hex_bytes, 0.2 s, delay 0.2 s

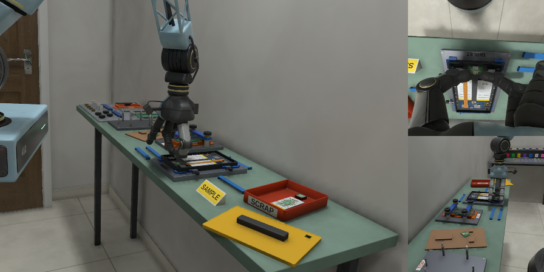R -62 311 1026, 0 100 0, -48 0 88, 16, tips 0 -21 157, 30 124 157, 0 18 160, -30 125 157. Camera 360, 2 23 97, 100 -8 0

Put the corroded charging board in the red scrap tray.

80080284E800800800E50800800800800800800800800800800800800
